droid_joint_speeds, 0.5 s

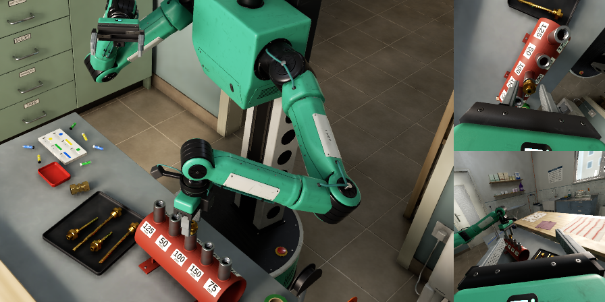R joints 46 19 -25 137 -128 68 17, 486 1 417, 50 86 -7, 86 -50 -1, 110. L joints 51 67 -34 106 -100 112 151, 523 463 203, 0 0 -100, -86 -52 0, 44. Torso joints 606. Camera 1110 1302 1326, -47 -59 -65, -83 56 9

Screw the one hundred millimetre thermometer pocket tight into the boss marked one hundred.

[0.00, 0.00, 0.00, 0.00, 0.00, 0.00, 0.00, 0.00, 0.05, 0.04, -0.09, 0.00, 0.03, -0.05, 0.01, 0.80, -0.001]
